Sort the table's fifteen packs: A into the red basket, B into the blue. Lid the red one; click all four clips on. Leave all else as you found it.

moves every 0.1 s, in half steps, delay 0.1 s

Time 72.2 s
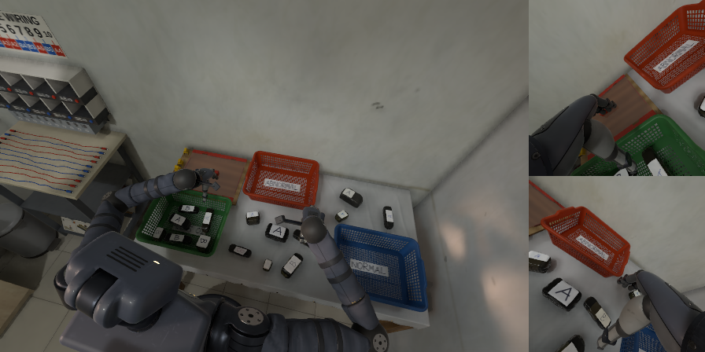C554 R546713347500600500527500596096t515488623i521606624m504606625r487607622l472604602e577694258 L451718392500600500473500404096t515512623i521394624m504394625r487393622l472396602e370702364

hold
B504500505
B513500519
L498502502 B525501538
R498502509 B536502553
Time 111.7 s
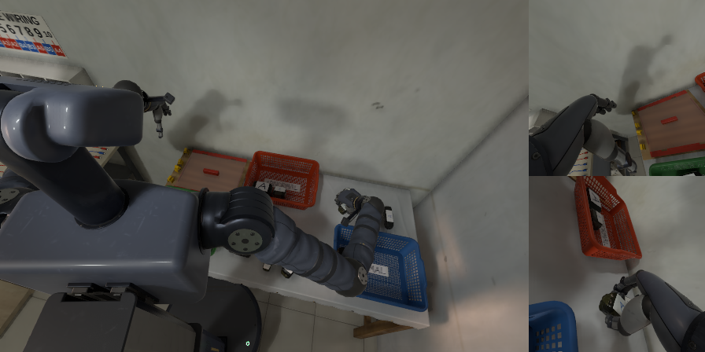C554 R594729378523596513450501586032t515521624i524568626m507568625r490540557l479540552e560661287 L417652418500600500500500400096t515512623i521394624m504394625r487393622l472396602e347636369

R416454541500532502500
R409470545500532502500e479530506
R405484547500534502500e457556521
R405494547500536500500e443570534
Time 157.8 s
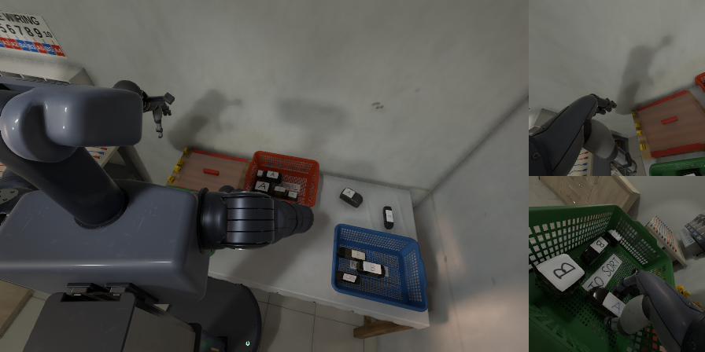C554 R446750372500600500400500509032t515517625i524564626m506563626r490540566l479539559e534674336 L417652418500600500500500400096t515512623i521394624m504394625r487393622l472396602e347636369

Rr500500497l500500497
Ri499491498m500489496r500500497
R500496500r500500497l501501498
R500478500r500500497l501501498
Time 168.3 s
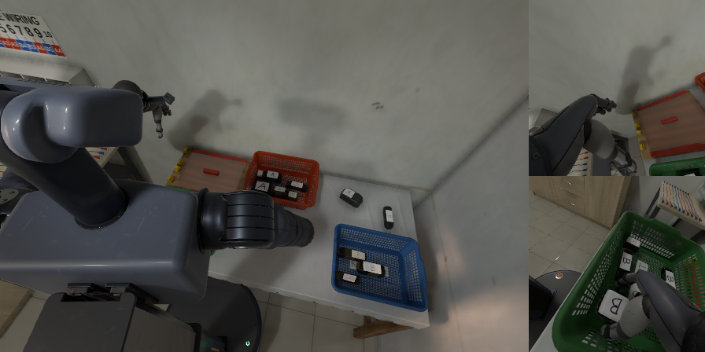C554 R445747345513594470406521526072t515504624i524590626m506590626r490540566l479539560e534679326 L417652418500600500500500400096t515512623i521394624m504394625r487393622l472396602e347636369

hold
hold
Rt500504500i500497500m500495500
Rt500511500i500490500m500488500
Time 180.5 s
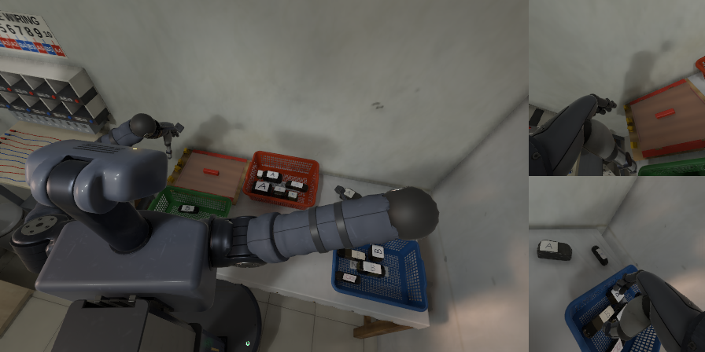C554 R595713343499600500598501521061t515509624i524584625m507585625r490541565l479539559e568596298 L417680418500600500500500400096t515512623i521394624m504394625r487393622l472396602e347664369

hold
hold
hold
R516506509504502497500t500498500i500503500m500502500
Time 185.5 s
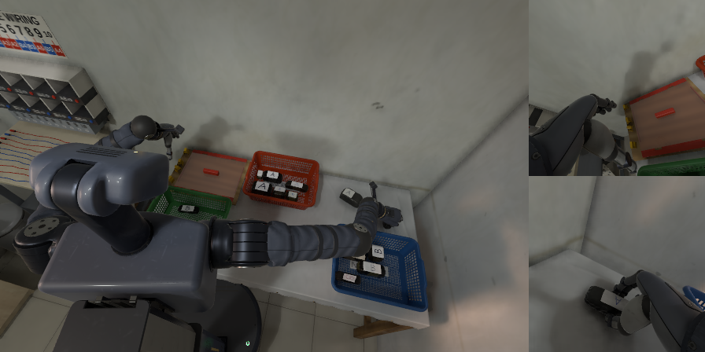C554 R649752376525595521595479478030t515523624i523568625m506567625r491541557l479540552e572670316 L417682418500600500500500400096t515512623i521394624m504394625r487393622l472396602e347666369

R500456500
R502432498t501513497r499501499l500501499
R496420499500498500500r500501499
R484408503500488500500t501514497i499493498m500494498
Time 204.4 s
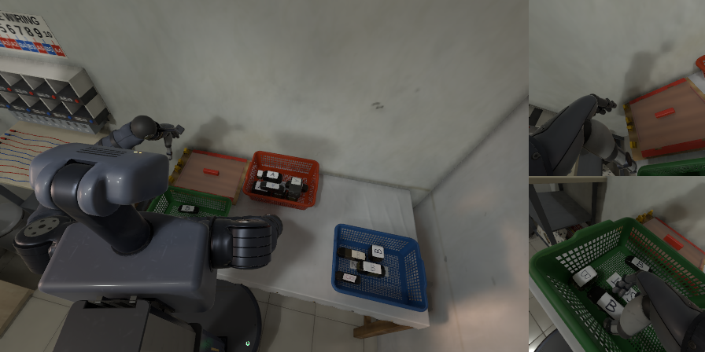C554 R418747351477595477486520597050t515514624i524579626m506579625r490541566l479539560e513708344 L417682418500600500500500400096t515512623i521394624m504394625r487393622l472396602e347666369

R499510496
R499512496
R500512498
R500508498
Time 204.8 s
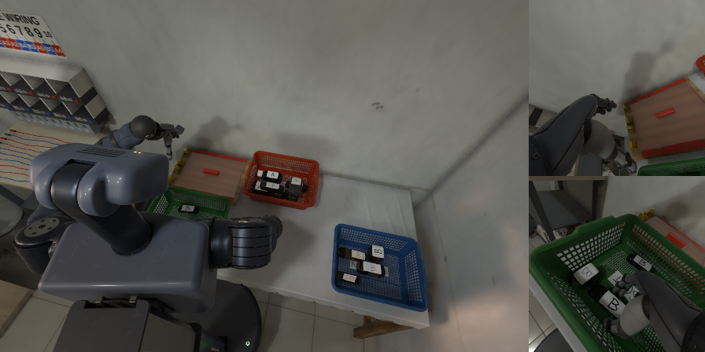C554 R418749350477595477487520597050t515514624i524579626m506579625r490541566l479539560e513708343 L417682418500600500500500400096t515512623i521394624m504394625r487393622l472396602e347666369

hold
hold
Rt500501500i500499500
Rt500510500i500491500m500491500
Rt500512500i500488500m500488500
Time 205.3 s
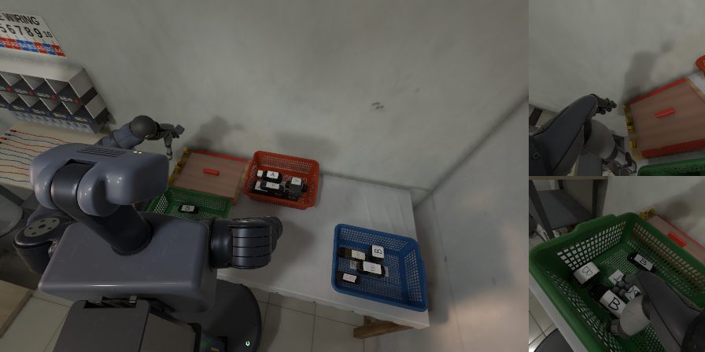C554 R418750350477595477487520597048t515515624i524578626m506579625r490541566l479539560e513709342 L417682418500600500500500400096t515512623i521394624m504394625r487393622l472396602e347666369

Rt500511500i500489500m500488500
Rt500498500i500499500m500495500
Rt500503499i500496499m500500499
Rt501511497i499494498m500498498r500500498l500500498
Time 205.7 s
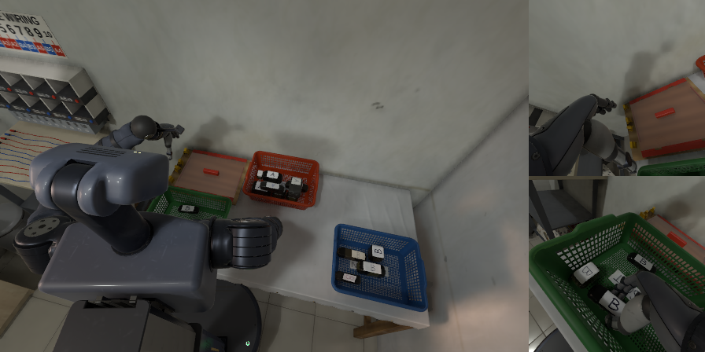C554 R418750350477595477487520597034t515521625i524571626m506568625r490541566l479539560e513709342 L417682418500600500500500400096t515512623i521394624m504394625r487393622l472396602e347666369

Rt502518496i499491498m500494498r500500497l501500497
Rt502518496i499490498
Rm499493498r500500497l501501497
Ri499489497r500500497
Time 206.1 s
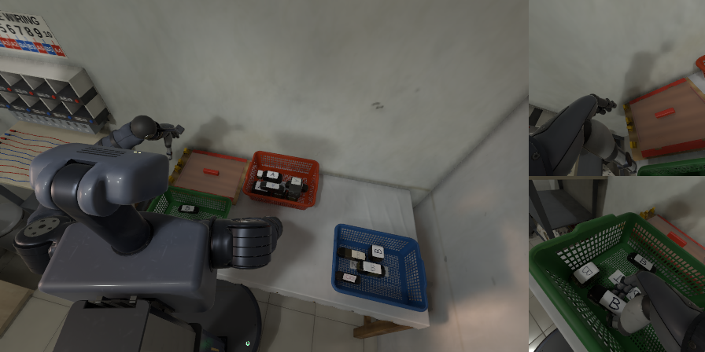C554 R418750350477595477487520597030t515524624i524570626m507568625r490540563l479539557e513709342 L417682418500600500500500400096t515512623i521394624m504394625r487393622l472396602e347666369

Rl500500498
Rr500500497l500500498
hold
R500488500t503517496i498490498m500493498r500500497l500501498
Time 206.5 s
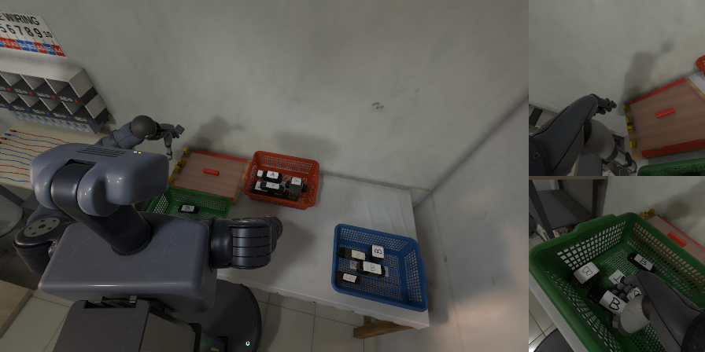C554 R418750350477595477487520597030t514524624i524569625m506567625r490540560l479540554e513709342 L417682418500600500500500400096t515512623i521394624m504394625r487393622l472396602e347666369

R500470500
R498448500
R498430500r499501498l500501498e484488524
R500416500e477484529
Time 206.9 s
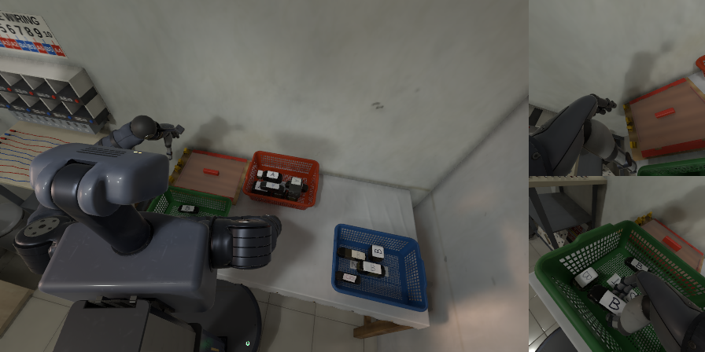C554 R418742350477595477487520597030t515524624i524570626m506567625r491540558l479541552e512708344 L417682418500600500500500400096t515512623i521394624m504394625r487393622l472396602e347666369

R500408502e471484530
R500408500r500502499e465486529
R500416498e463486528
R500428500e465480531
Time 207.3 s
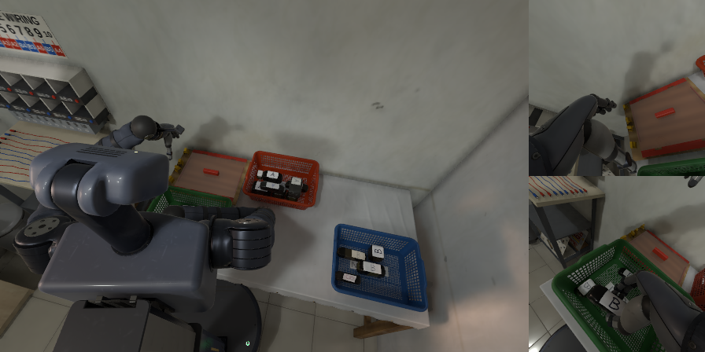C554 R418722350477595477487520597030t515524624i524570626m506567625r490542556l478542551e507705350 L417682418500600500500500400096t515512623i521394624m504394625r487393622l472396602e347666369

R500440500e473468540
R500452500e479466539
R500464500e483472530
R500480500e491484518
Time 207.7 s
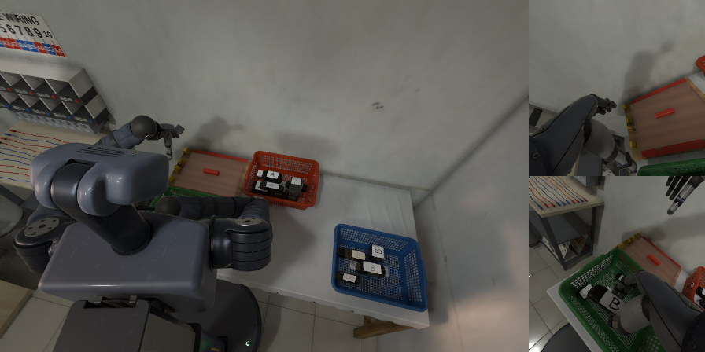C554 R418710350477595477487520597030t515524624i524570626m506567625r490543556l478542551e501699357 L417682418500600500500500400096t515512623i521394624m504394625r487393622l472396602e347666369

R500492500e495492507
hold
hold
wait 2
R502502500500496500500
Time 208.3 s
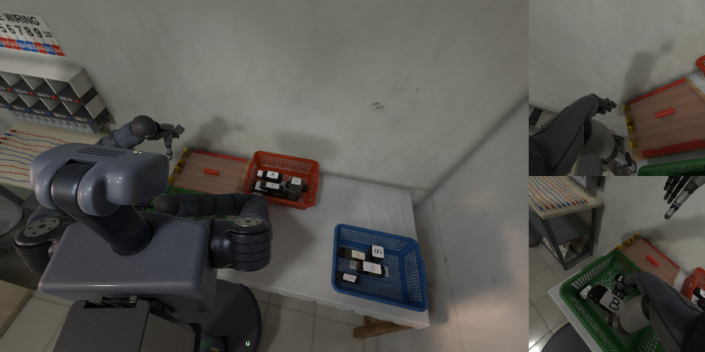C554 R418709350477595477487520597030t515524624i524570626m506567625r490543556l478542551e500697360 L417682418500600500500500400096t515512623i521394624m504394625r487393622l472396602e347666369

R509504502502492500500e516502497
R515504505502486498500e525506493
R520506506504480497500e533506489
R524508509504474497500e542508487
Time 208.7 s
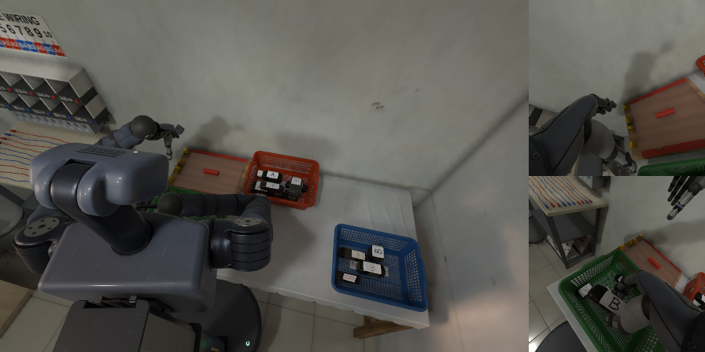C554 R420710351480595476479520596030t515524624i524570626m506567625r490543556l478542551e502698359 L417682418500600500500500400096t515512623i521394624m504394625r487393622l472396602e347666369

R531510510505470497500e549510482
R535510513505466497500e555510477
R538508515507462496500e558508472
R542508514507460496500e559508470
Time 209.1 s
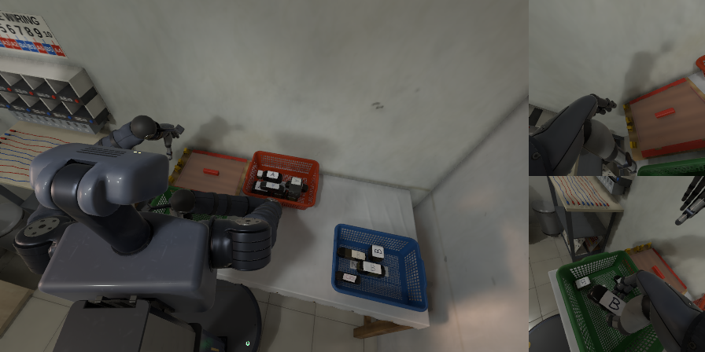C554 R427712354488596476458517589030t515524624i524570626m506567625r490543556l478542551e512699355 L417682418500600500500500400096t515512623i521394624m504394625r487393622l472396602e347666369

R546506515508458498500e560506466
R548504517510456498500e560506462
R549502519510454498500e557502460
R551500520510454500500e554498463
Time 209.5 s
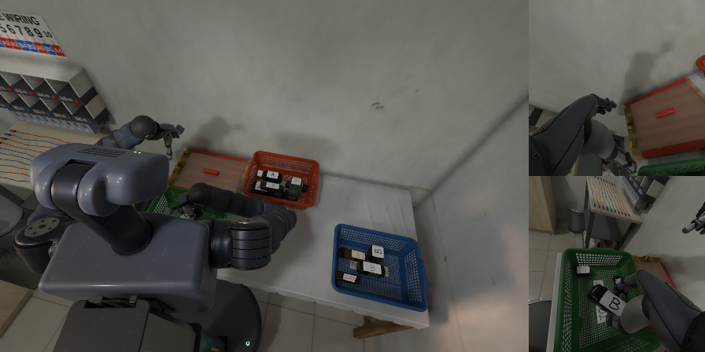C554 R437713357497598480432513572030t515524624i524570626m506567625r490543556l478542551e525701348 L417682418500600500500500400096t515512623i521394624m504394625r487393622l472396602e347666369

R551498522510454500500e552496465
R551496522510456500500e547494468
R552494524511456502500e541492471
R552492524509458502500e538490476
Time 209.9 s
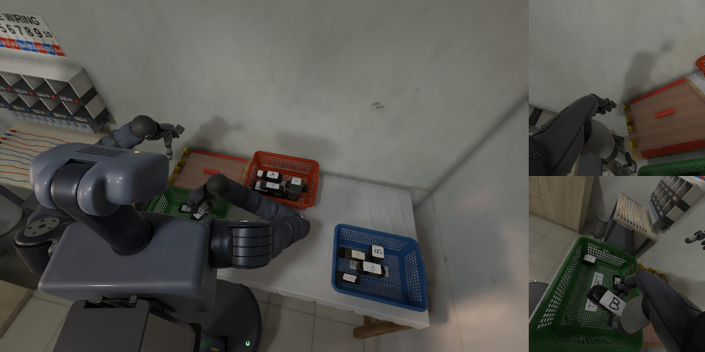C554 R449712362503599487412508546030t515524624i524570626m506567625r490543556l478542551e536700341 L417682418500600500500500400096t515512623i521394624m504394625r487393622l472396602e347666369

R550488525509460502500e533488481
R547486523509462502500e528486486
R543486522507466505500e525484491
R541486520507470505500e524484495
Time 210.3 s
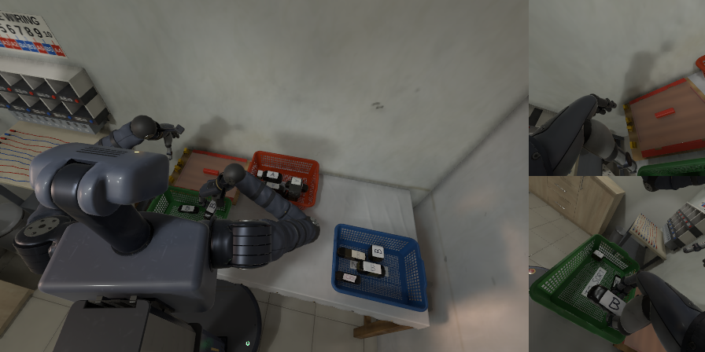C554 R459710368503600495402504519030t515524624i524570626m506567625r490543556l478542551e544697336 L417682418500600500500500400096t515512623i521394624m504394625r487393622l472396602e347666369

R536486519507472503500e518486500
R530486517504476501500e513486504
R523486514502482502500e509488504
R516490509502488502500
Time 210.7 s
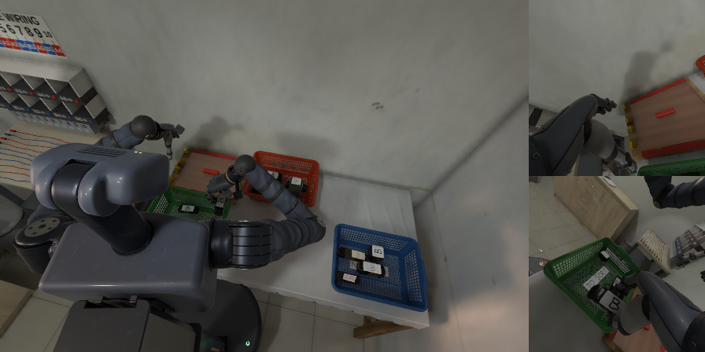C554 R466707372501600499400501500030t515524624i524570626m506567625r490543556l478542551e548694336 L417682418500600500500500400096t515512623i521394624m504394625r487393622l472396602e347666369

R509496504
hold
R500498500500500500500
hold
hold
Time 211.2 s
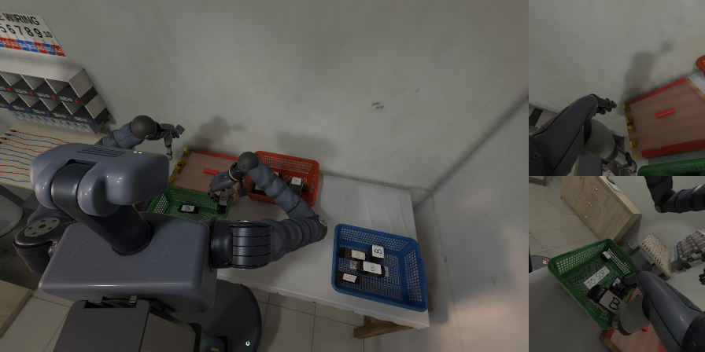C554 R468706373500600500400500496030t515524624i524570626m506567625r490543556l478542551e549693336 L417682418500600500500500400096t515512623i521394624m504394625r487393622l472396602e347666369

R514490497500504500500
R532482496498508498500
R556486493498516498500
R576496491498522498500
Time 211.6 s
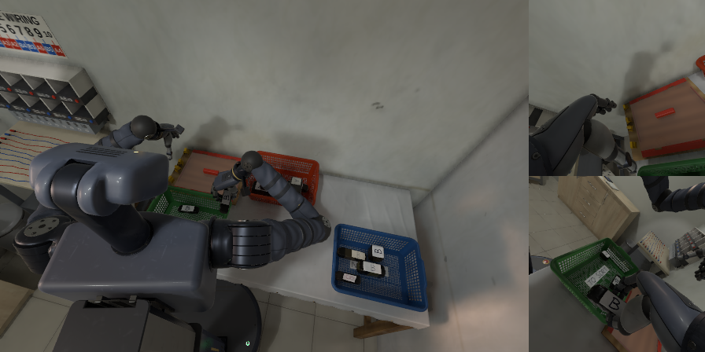C554 R473704372501600499400501500030t515524624i524570626m506567625r490543556l478542551e552691334 L417682418500600500500500400096t515512623i521394624m504394625r487393622l472396602e347666369

R591500488495528497500
R602500488495532497500
R604500488493534497500e566428401
R602500488493534497500e550430404
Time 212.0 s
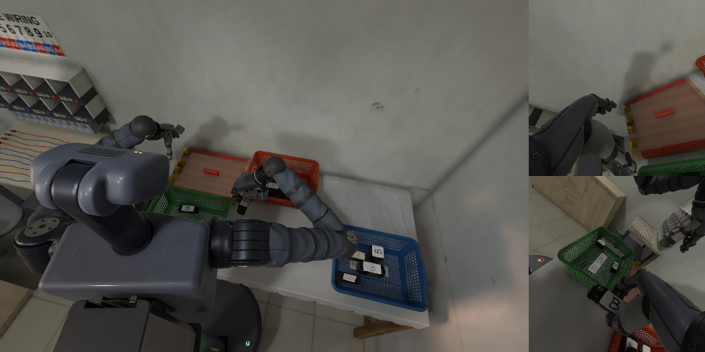C554 R493704370501600496403502522030t515524624i524570626m506567625r490543556l478542551e566681318 L417682418500600500500500400096t515512623i521394624m504394625r487393622l472396602e347666369

R596500489493534497500t502516496m500492497e529456411
R589500488493534497500e506490417
R587500487493534497500e489516423
R591500484493536497500
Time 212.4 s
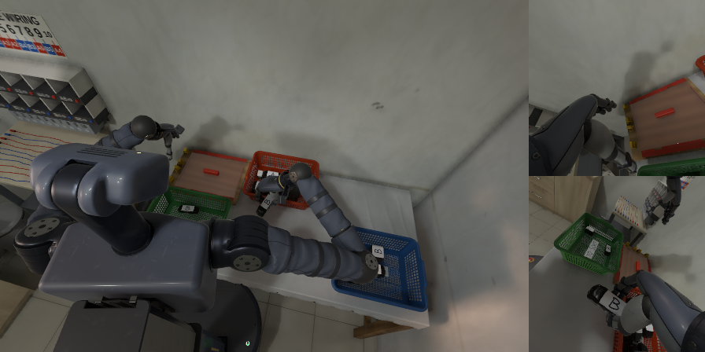C554 R513703367501600491411505546030t515523624i524569626m506567625r490543556l478542551e573672298 L417682418500600500500500400096t515512623i521394624m504394625r487393622l472396602e347666369

R592500482493536497500
R592502480491538498500
R589502478491538498500
R587502477492536500500
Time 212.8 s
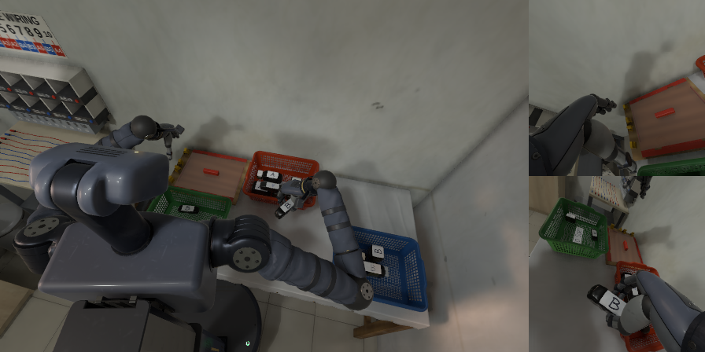C554 R533703363498599487427508568030t515523624i524569626m506567625r490543556l478542551e568678283 L417682418500600500500500400096t515512623i521394624m504394625r487393622l472396602e347666369

R587502475492536502500
R586502473492536502500
R586502469492538500500
R585502467492538502500
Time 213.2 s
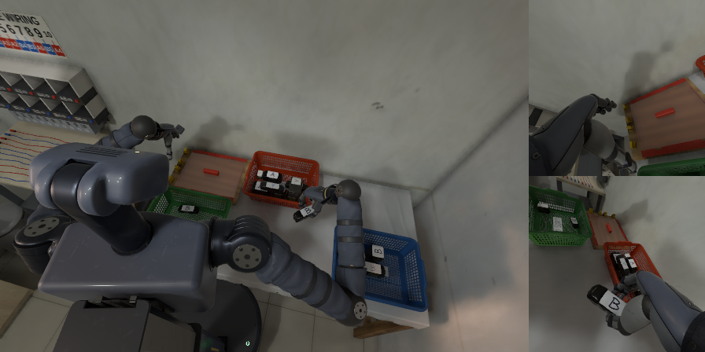C554 R551703357493598483447511584030t515523624i524569626m506567625r490543556l478542551e563682275 L417682418500600500500500400096t515512623i521394624m504394625r487393622l472396602e347666369

R585502465493536504500
R586502462493536504500
R586504459493536504500
R587506456495538503500
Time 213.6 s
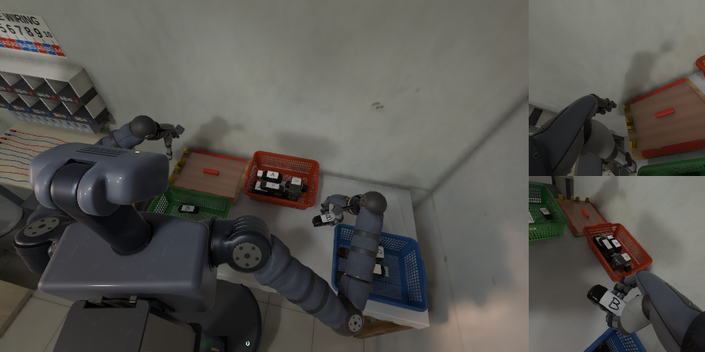C554 R569703349485597481472514595030t515523624i524569626m506567625r490543556l478542551e559683269 L417682418500600500500500400096t515512623i521394624m504394625r487393622l472396602e347666369

R589514454495538503500
R591524453495536503500
R585542457495534503500
R576560462495534503500
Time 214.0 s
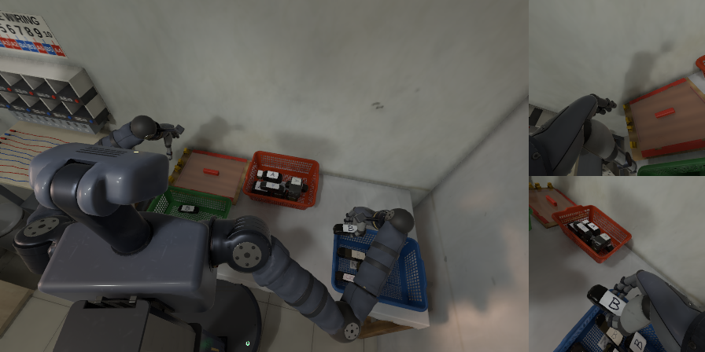C554 R588707340477596483498517599030t515523624i524569626m506567625r490543556l478542551e557683266 L417682418500600500500500400096t515512623i521394624m504394625r487393622l472396602e347666369

R557578470497532505500e486512491
R537592480497530505500
R518594488498520502500
R505586497
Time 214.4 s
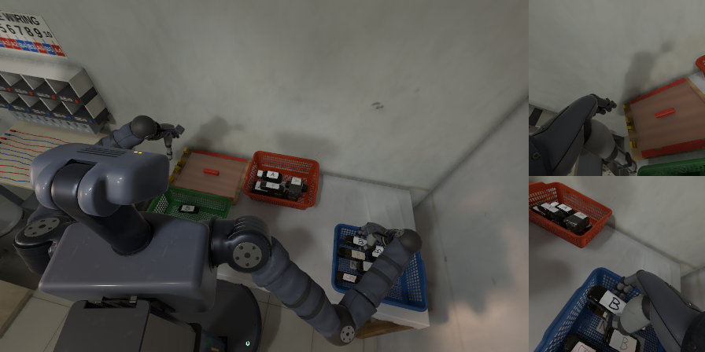C554 R599724334470594486520520596030t515523624i524569626m506567625r490543556l478542551e555686265 L417682418500600500500500400096t515512623i521394624m504394625r487393622l472396602e347666369

R498572502500502498500
R498558502
R498544500
R498532500
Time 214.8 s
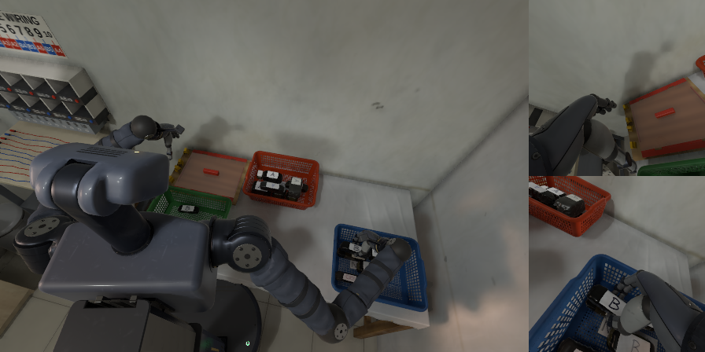C554 R599739334470594487522520595030t515523624i524569626m506567625r490543556l478542551e551691266 L417682418500600500500500400096t515512623i521394624m504394625r487393622l472396602e347666369

R498516500
R500504500
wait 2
R500500500t502514497i499491498m500493497
Rt501506499i500496499m500497499
Rt500499500i500501500m500501500
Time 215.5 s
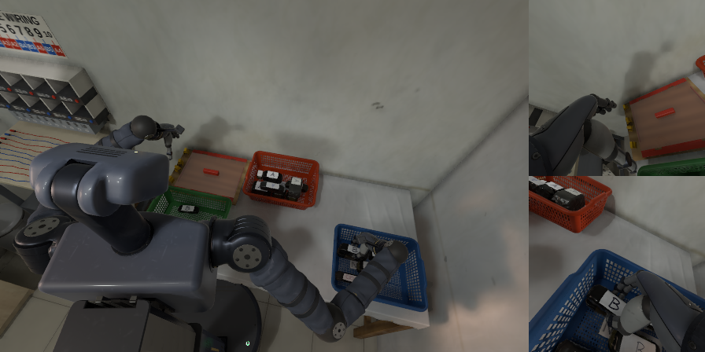C554 R599742334470595487522520596030t515523624i524570626m507567625r490543556l478542551e550692267 L417682418500600500500500400096t515512623i521394624m504394625r487393622l472396602e347666369

Rt500498500i500502500m500502500
Rt500497500i500503500m500503500
R500496500t500496500i500504500m500504500
R500478500t500491500i500510500m500511500r500499504l500499503
